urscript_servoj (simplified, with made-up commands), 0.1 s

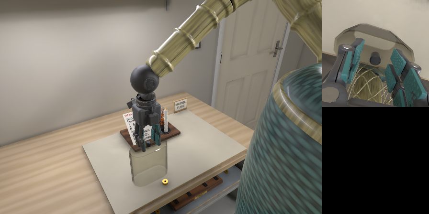R joints 131 -4 62 113 -55 -52 82, 472 243 180, 0 0 -100, 21 -98 0, 48. Torso joints 678. Base. Camera -105 398 648, 82 -29 -49, -34 -94 -2
servoj([2.2862, -0.0767, 1.0869, 1.9668, -0.9577, -0.9020, 1.4280])
rq_move(145)
set_torso([0.678])
set_base([0.000, 0.000, 0.0000])

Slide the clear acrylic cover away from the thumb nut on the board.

servoj([2.2847, -0.0796, 1.0874, 1.9617, -0.9524, -0.9117, 1.4240])
rq_move(234)
set_base([0.000, 0.000, -0.0002])
